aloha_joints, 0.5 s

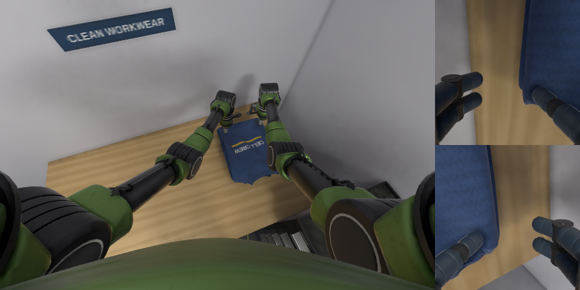R joints 1 36 53 -4 -100 -17, 717 -219 119, 45 13 -88, 85 24 47, 50, tips 0 -34 146, 12 33 147, -12 33 147. L joints -25 37 51 8 -97 42, 663 -26 120, 45 13 -89, -85 -24 -46, 50, tips 0 34 146, 12 -33 146, -12 -33 147. Torso joints 736. Base. Head 0 62. Camera 100 -1 922, 47 0 -89, 0 -100 0
[-0.444, 0.651, 0.882, 0.142, -1.691, 0.728, 0.40, 0.000, 0.034, 0.146, 0.012, -0.033, 0.146, -0.012, -0.033, 0.147, 0.014, 0.626, 0.923, -0.064, -1.743, -0.298, 0.40, 0.000, -0.034, 0.146, 0.012, 0.033, 0.147, -0.012, 0.033, 0.147, 0.736, 0.000, 0.000, 0.000, 0.000, 1.083]

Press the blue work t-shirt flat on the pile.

[-0.444, 0.660, 0.822, 0.142, -1.641, 0.720, 0.40, 0.000, 0.034, 0.146, 0.012, -0.033, 0.146, -0.012, -0.033, 0.147, 0.015, 0.635, 0.864, -0.063, -1.693, -0.295, 0.40, 0.000, -0.034, 0.146, 0.012, 0.033, 0.147, -0.012, 0.033, 0.147, 0.736, 0.000, 0.000, 0.000, -0.001, 1.083]
